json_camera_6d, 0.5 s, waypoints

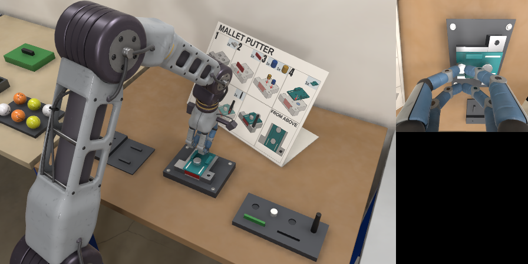R 7 36 1110, -10 70 71, -46 60 -66, 6, tips 19 -11 145, 18 12 146, -18 5 144, -18 -6 143. Base. Camera 842, -1 -74 -67
{"arm": {"position": [0.007, 0.036, 1.110], "rotation": [0.883, 0.393, -0.256, -0.457, 0.599, -0.657], "gripper": 0.006, "thumb": [0.019, -0.011, 0.145], "index": [0.018, 0.012, 0.146], "middle": [-0.018, 0.005, 0.144], "ring": [-0.018, -0.006, 0.143]}, "base": [0.000, 0.000, 0.000]}

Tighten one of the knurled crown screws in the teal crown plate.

{"arm": {"position": [0.007, 0.034, 1.109], "rotation": [0.853, 0.433, -0.292, -0.512, 0.584, -0.630], "gripper": 0.000, "thumb": [0.019, -0.010, 0.144], "index": [0.018, 0.007, 0.144], "middle": [-0.018, 0.006, 0.144], "ring": [-0.018, -0.007, 0.143]}, "base": [0.000, 0.000, 0.000]}
